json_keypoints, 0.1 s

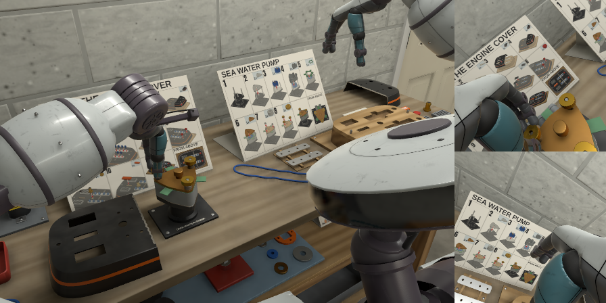R 751 -379 344, 0 0 -100, 100 0 0, 119, tips 21 -12 152, 30 128 154, 6 128 154. L 691 185 156, 4 -1 -100, -99 12 -4, 20, tips 21 -36 153, 34 -77 154, 9 -76 154. Camera -56 305 632, 80 -33 -51, -39 -92 -2
{"right": {"points": [750.9, -379.4, 464.0, 681.7, -379.6, 343.9, 820.7, -379.2, 344.2], "thumb": [21.4, -12.0, 152.2], "index": [30.3, 128.2, 154.1], "middle": [5.8, 128.3, 154.3]}, "left": {"points": [686.2, 185.9, 275.7, 671.0, 187.5, 155.1, 710.7, 182.8, 156.6], "thumb": [21.2, -36.2, 152.8], "index": [33.6, -77.1, 154.5], "middle": [8.8, -76.2, 154.1]}}

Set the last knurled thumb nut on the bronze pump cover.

{"right": {"points": [751.0, -379.3, 464.0, 681.8, -379.5, 343.9, 820.8, -379.1, 344.2], "thumb": [21.6, -12.2, 151.9], "index": [30.3, 127.5, 154.7], "middle": [5.9, 128.1, 154.3]}, "left": {"points": [686.4, 186.4, 275.5, 678.7, 188.1, 155.1, 703.1, 182.3, 156.0], "thumb": [22.8, -50.8, 148.8], "index": [32.4, -69.9, 152.3], "middle": [8.5, -70.1, 151.4]}}
